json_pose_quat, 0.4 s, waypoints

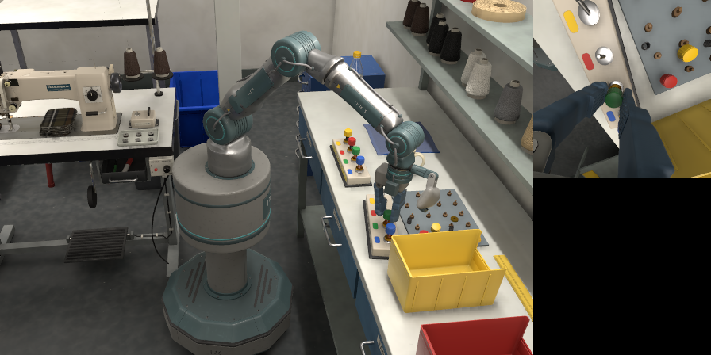R 554 -342 78, 0 0 -100, 86 -52 0, 24. Camera 357 -1580 1025, -10 82 -56, 99 12 0
{"arm": {"position": [0.554, -0.342, 0.078], "rotation": [0.002, -0.871, -0.491, -0.001], "gripper": 0.024}}

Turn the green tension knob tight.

{"arm": {"position": [0.545, -0.347, 0.078], "rotation": [-0.003, -0.999, -0.035, 0.001], "gripper": 0.014}}
